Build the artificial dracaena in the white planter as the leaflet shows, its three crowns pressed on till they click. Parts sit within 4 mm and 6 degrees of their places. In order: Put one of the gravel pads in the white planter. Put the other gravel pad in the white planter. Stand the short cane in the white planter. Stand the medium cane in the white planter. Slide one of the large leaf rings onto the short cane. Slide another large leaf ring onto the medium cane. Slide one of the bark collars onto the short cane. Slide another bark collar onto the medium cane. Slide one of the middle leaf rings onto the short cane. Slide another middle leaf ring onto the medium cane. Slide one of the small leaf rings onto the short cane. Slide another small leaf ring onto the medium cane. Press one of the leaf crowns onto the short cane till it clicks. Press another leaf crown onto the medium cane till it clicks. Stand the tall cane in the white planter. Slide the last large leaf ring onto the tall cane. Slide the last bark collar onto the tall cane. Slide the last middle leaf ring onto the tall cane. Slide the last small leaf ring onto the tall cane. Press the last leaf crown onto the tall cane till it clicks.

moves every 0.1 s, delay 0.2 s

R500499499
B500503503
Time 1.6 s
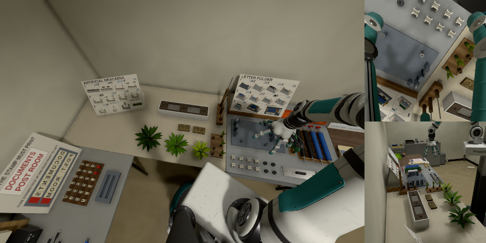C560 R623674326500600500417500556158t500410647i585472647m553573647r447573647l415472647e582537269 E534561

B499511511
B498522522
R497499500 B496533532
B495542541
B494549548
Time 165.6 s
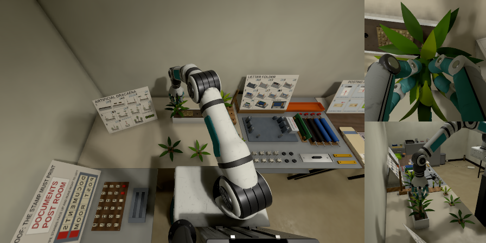C557 R492699427500600501432500574028t500478647i521493647m513518646r487518647l479493646e522585343 E500557

R501483499
R501483499m503504501
R501483499
R501483499
R501483499
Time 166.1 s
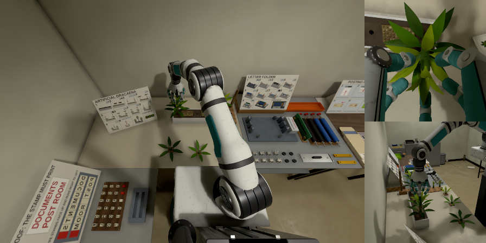C557 R492690428500600501432499574053t500466647i533490647m520528646r480528647l467490646e522580341 E500557

R502483499
R504484497
R508484494500501500500
R519486487500502500500
R531488480500503500500
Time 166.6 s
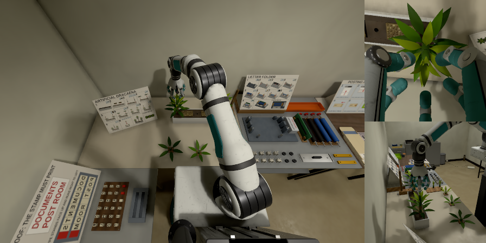C557 R492682427500600501432499574054t500465647i533490647m521528647r480528647l466489646e523576339 E500557

R541493474500505500500
R546498471500505500500
R547502469499506500500
R547504469499506500500
R546506470500506500500
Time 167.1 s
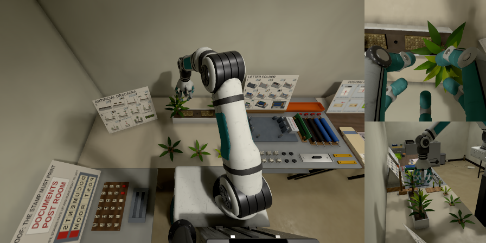C557 R509677417500600501437499578054t500465647i533490647m521528647r480528647l466489646e531561332 E500557

R546508470500506500500
R546509470499506500500
R546511470499507500500
R546512470500507500500
R546513470500507499500
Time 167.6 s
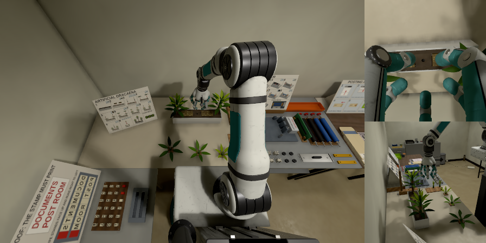C557 R533682401500600501447499585054t500465647i533490647m521528647r480528647l466489646e542551325 E500557

R545515471499507499500
R545516471499507500500
R545517471500506500500
R544517471500506499500
R543518471500507499500
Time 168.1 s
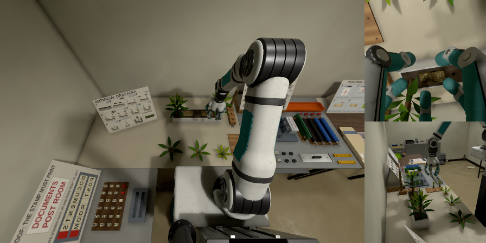C557 R560691384499600500460500591054t500465647i533490647m521528647r480528647l466489646e556548321 E500557

R543520471500507500500
R543521472500507500500
R543522472499507499500
R542523472499506499500
R541524473500506500500
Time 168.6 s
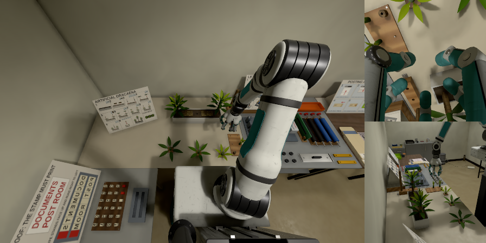C557 R581700371499600501470499595054t500465647i533490647m521528647r480528647l466489646e566550321 E500557

R541525473500506500500
R540526473500506499500
R539528474500506499500
R537530475500505499500
R533530478500505499500
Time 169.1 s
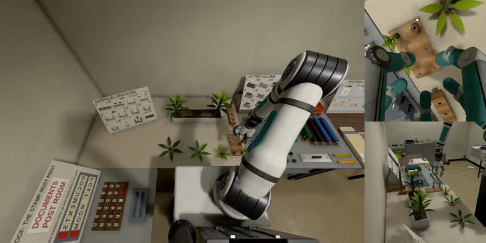C557 R605716356499600500482500598054t500465647i533490647m521528647r480528647l466489646e587560322 E500557

R527529482500504499500
R516525489500503500500
R506520495
R501511498
R500503498500500499500
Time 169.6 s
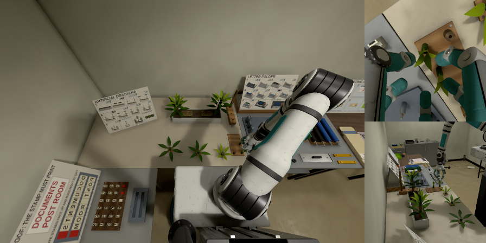C557 R618730347499600500489500599054t500465647i533490647m521528647r480528647l466489646e598571323 E500557

hold
R499499499
R498502499
R496514498
R494527498t500502500i498500500m498498500r501498500l501500500
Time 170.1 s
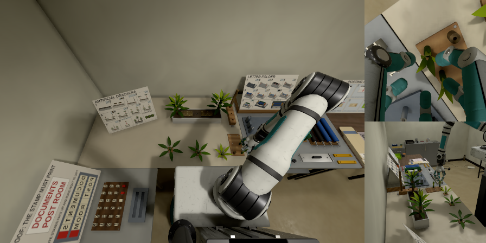C557 R619733347500600500490500599054t500465647i533490647m521528647r480528647l466489646e599573324 E500557

R496529498t500505500i495501500m496495500r503496500l504501500
R498526498t500508500i492502500m495493500r505493500l508502500
R500524499501499499500t500510500i490503500m496494500r506491500l510503501
R500523499t500505500i495502500m496495499r503496500l509503500
R500517499t500505500i495502500m497495500r503496500l504502500
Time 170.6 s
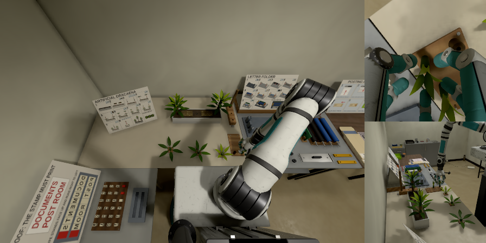C557 R617745346500600500490500599044t500470647i529490647m518524647r482525647l470490646e602584328 E500557

R500510499t500502499i498501499m498498499r501498499l502501499
Rt500505498i493502497m496495497r504494497l506502497
R499500499t500501500i499500500m499499500r500499500l501500500
Rt500503499i496501498m497496498r503496498l504501498
Rt500499501i502499501m501501501r499501501l498499501
